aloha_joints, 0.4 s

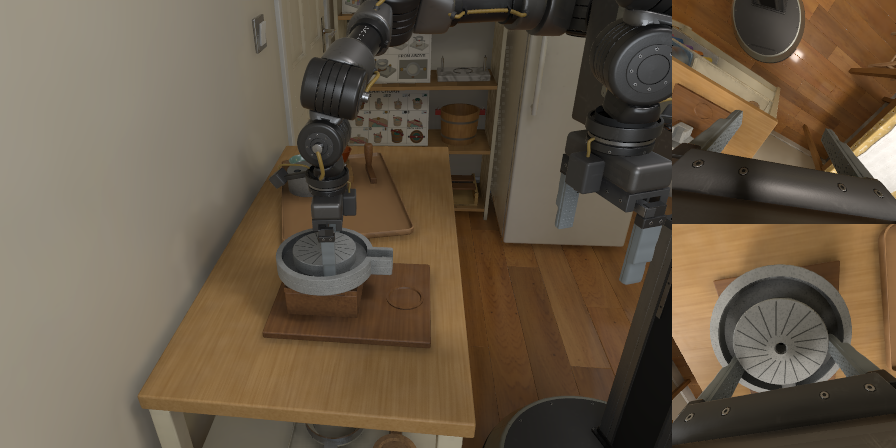R joints 96 6 -116 70 -68 14 -9, 607 -111 109, 0 0 -100, -27 -96 0, 108. L joints 135 25 -125 143 -51 14 -160, 352 199 266, 0 0 -100, 0 100 0, 110. Torso joints 803. Camera 741 632 605, -16 -85 -51, -97 22 -5
[2.351, 0.437, -2.188, 2.503, -0.889, 0.250, -2.785, 1.00, 1.669, 0.111, -2.028, 1.215, -1.179, 0.238, -0.165, 0.99, 0.803]

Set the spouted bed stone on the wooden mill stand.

[2.353, 0.438, -2.187, 2.510, -0.888, 0.246, -2.778, 1.00, 1.672, 0.114, -2.024, 1.231, -1.181, 0.224, -0.154, 0.77, 0.804]
